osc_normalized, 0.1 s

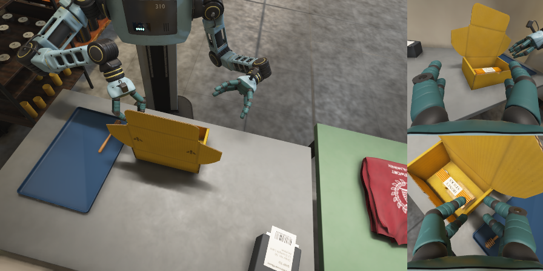R 499 -74 949, 54 29 -79, 46 -89 -1, 29, tips 19 -23 131, 19 22 131, -19 23 131, -19 -23 131. L 460 272 958, 70 -71 -7, -69 -70 18, 112, tips 19 66 131, 19 -66 131, -19 -66 131, -19 66 131. Base. Camera 990 49 1603, -52 14 -85, 12 99 9

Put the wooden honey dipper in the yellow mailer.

[-0.025, -0.055, -0.021, -0.004, 0.003, -0.112, 0.47, 0.000, 0.000, 0.000, 0.000, 0.000, 0.000, 0.000, 0.000, 0.000, 0.000, 0.000, 0.000, 0.000, -0.002, 0.001, 0.000, 0.000, 0.000, -1.00, 0.000, 0.000, 0.000, 0.000, 0.000, 0.000, 0.000, 0.000, 0.000, 0.000, 0.000, 0.000, 0.000, 0.000, 0.000]
